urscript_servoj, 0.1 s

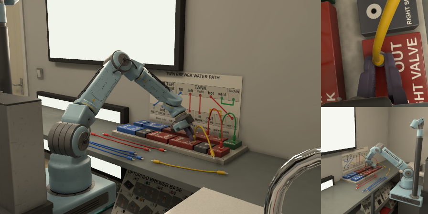R joints -17 49 -36 93 -31 46 84, 618 -179 64, 1 -63 -78, -100 -2 -1, 12. Torso joints 539. Base. Camera -575 -856 474, 79 58 -19, 59 -81 2
servoj([-0.2922, 0.8478, -0.6333, 1.6203, -0.5446, 0.8043, 1.4643])
rq_move(212)
set_torso([0.539])
set_base([0.000, 0.000, 0.0000])

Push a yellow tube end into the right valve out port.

rq_move(147)
